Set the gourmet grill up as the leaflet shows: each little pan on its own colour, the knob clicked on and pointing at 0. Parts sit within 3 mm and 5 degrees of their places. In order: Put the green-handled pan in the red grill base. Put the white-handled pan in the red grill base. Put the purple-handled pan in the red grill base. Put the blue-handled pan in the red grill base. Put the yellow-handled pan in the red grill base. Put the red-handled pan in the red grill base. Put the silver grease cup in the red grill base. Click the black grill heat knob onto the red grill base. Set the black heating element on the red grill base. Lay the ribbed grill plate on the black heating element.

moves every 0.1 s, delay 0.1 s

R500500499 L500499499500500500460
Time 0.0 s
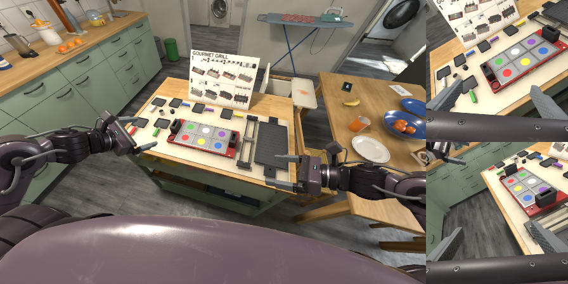C555 R546610299420548536553526581110e614590202 L436605335541559570564535432110e386595224 E507555

R504503505500503498500 L497506505497497501460
R510509516500508495500 L493515515492492503460
R516515526500512491500 L489523525488488503500
R521518533500515489500 L487529531485485504460
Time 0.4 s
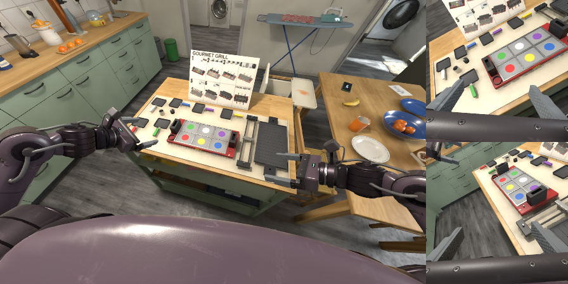C555 R549613305426552542560523576110e614590204 L434609340534566567569531435099e382592230 E507555

R521517530499515490500 L487527528486486504460
R515512519499511493500 L490517518490490503467
R509506510499506495500 L495509509494494501500
R507504506500505496500 L498507505496496501500
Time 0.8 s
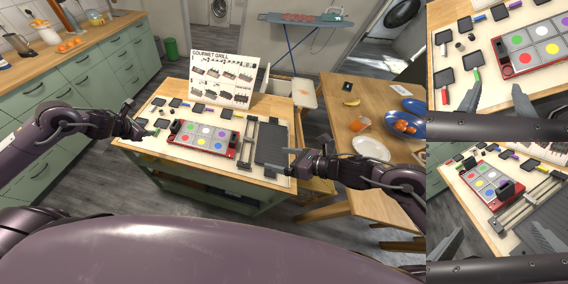C555 R556620315443562554576515564110e617588207 L430620350519579558579523443044e372574248 E507555

R507505507500505497500 L495507506496496501500
R506506508499505497500 L490507507496495501500e501491515
R507505509499505497500 L492508508496495501500e506520513
R506505509499505497500 L497508508495496500500
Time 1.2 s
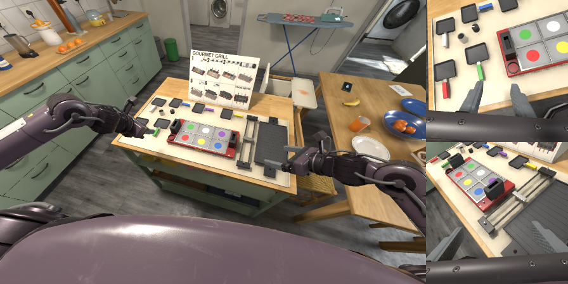C555 R559622320450565557581512558110e619587211 L427623354514583555582521447044e370564257 E507555

R506505509499505497500 L497508507495496501500
R511508514498508495500 L494514513492493501500
R518514522497513492500 L491521521488490501500
R520516526496514491500 L492525526485489500500
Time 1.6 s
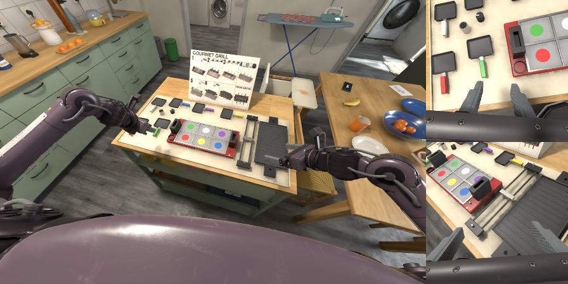C555 R563625326461570560588508548110e621586216 L424629360509588546587516453044e376576266 E507555

R517513522496512493500 L492528527484489500500e529504549
R513509516497510495500 L491528527484488500500e524483549
R508506508498506497500 L488524524485488500500e526481545
L490523519486490499500e531486541
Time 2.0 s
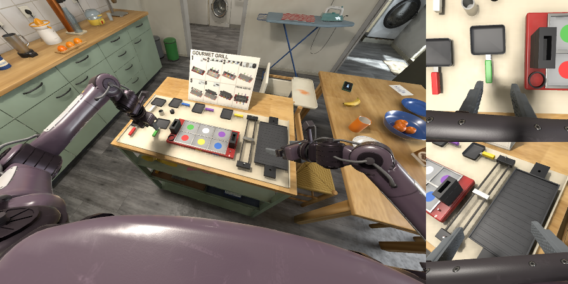C555 R570631335479576561595501532110e621588226 L420642371503597523594505466044e388580285 E507555

R500499498500501499500 L493524516489492498500e533489537
R500499498 L496524512494495499500e525494523
L498523506
L499513502
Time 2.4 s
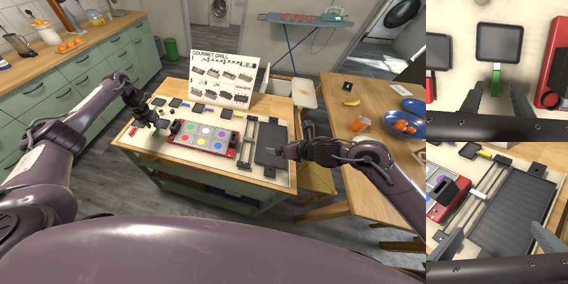C555 R570632335481577561595500530110e620589227 L418653378503600509597499476044e400575300 E507555

L499503499
hold
hold
hold
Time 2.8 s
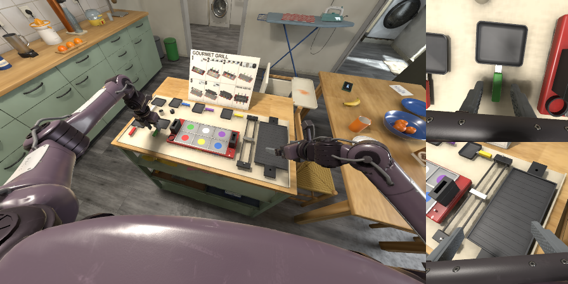C555 R570631335481577561595500530110e620589227 L417655379503599510597499476044e401576301 E507555

hold
R500499498 L501499498
hold
R501499498
R501499498
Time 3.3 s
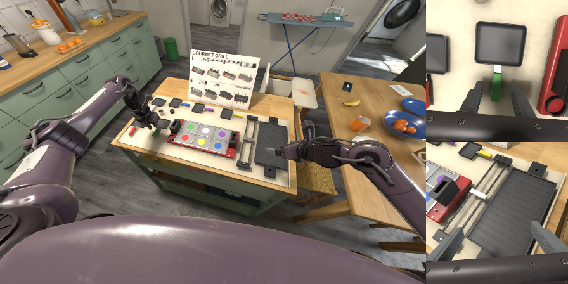C555 R570631335481577561595500530110e620589227 L418655379503599510597500476044e401576300 E507555

hold
hold
L500503499
L500510499501500501460
L501515500501500501460
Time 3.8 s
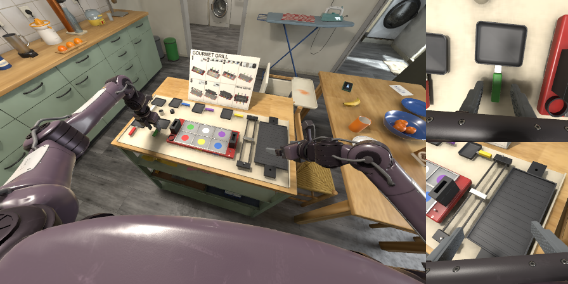C555 R570631335481577561595500530110e620589227 L418656379503599510597499476044e401576300 E507555

L501515500500500500460
L500510500
L500504499500500500463
hold
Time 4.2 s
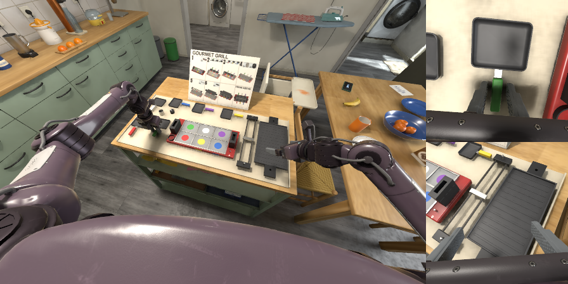C555 R570631335481577561595500530110e620589227 L418662379502599510597500476023e403578301 E507555

hold
hold
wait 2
L501485496
L503473493500498500500
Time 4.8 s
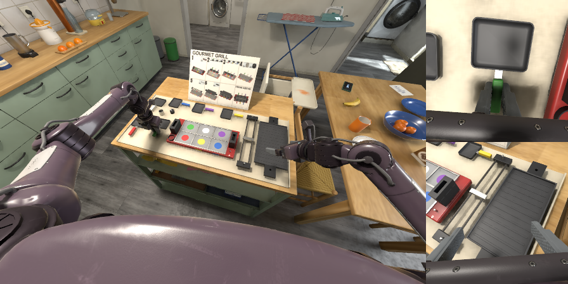C555 R570631335481577561595500530110e620589227 L418662379502599510597500476015e403578301 E507555

L504473488500486500500
L507479481500473500500e487490494
L509484476499465500500e486484495
L511487474499460499500e488482497
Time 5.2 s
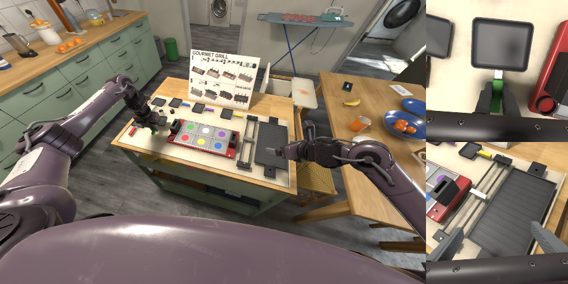C555 R570631335481577561595500530110e620589227 L420652375500599511600501497015e397575298 E507555

L512488474499458499500e492482499
L512488477499458499500e496481502
L511488481499457499500e499480504
L510488484499457499500e503479508
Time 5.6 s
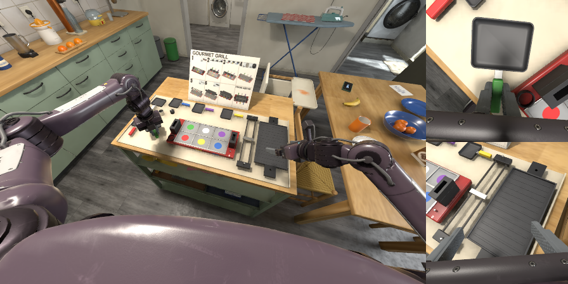C555 R570631335481577561595500530110e620589227 L425647364495600508583500556015e392566296 E507555

L511487488499457499500e505480508
L511488490499458499500e507479509
L510488493499458499500e509477510
L509487496500457499500e509478510
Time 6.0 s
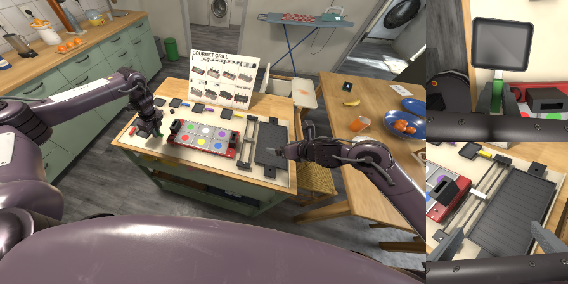C555 R570631335481577561595500530110e620589227 L429642359493600502531500595015e393557299 E507555

Re500500501 L509487498500458499500e511477509
L509489500500460499500e511477508
L507490501500467500500e511481507
R500499499 L505492501500476500500e510486506
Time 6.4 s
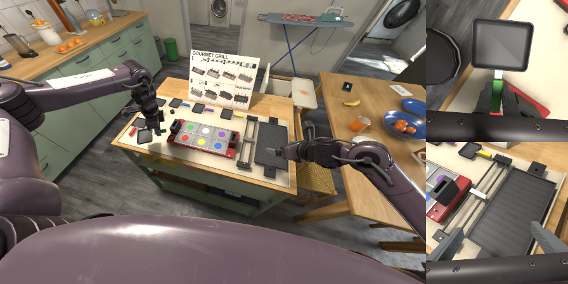C555 R570632335481577561595500530110e620589227 L433637358495600498468500595015e397547302 E507555

L503496501500487500500e507491504
Le503498502
hold
hold
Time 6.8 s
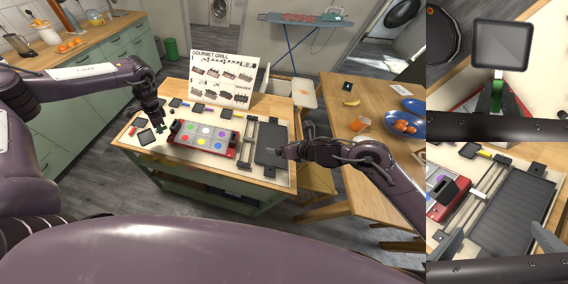C555 R570631335481577561595500530110e620589227 L435635359495600497447500585015e399542303 E507555

B501503496
B505511486
L499499499 B511522472
B516533458
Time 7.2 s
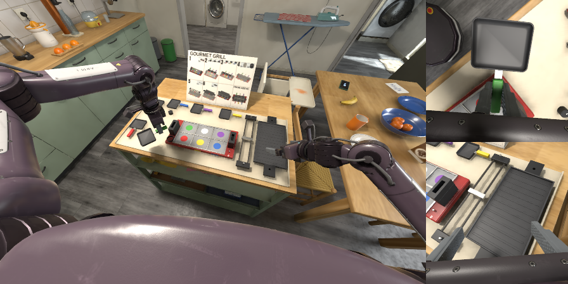C555 R570631335480577561595500530110e620589229 L434634359495600497447500585015e398542302 E507555

B521542446
B525549438
B527553432
B528553430
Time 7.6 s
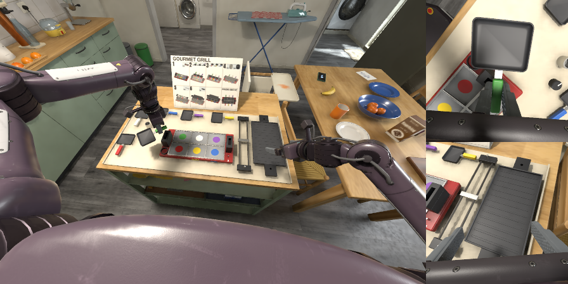C555 R570631336481577561595500530110e623589230 L435635359495600497447500585015e400542299 E507555

B527552431
B525549436
B522543443
B518535453
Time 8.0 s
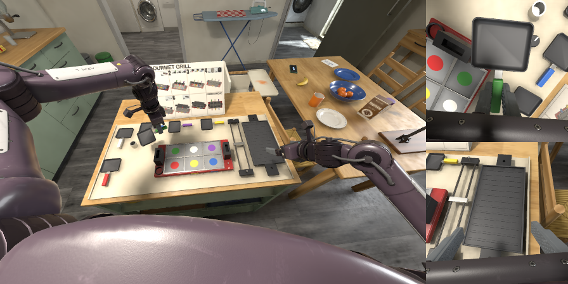C555 R571631335481577561595500530110e623589228 L435635359495600497448500585015e400542299 E507555

L502498498501499500500 B513526466
B507515481
hold
hold
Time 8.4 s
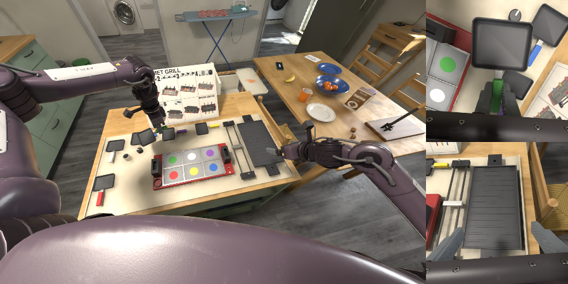C556 R571631334481577561595500530110e622588226 L436635358495600497447500585015e400542301 E507555

hold
hold
hold
hold
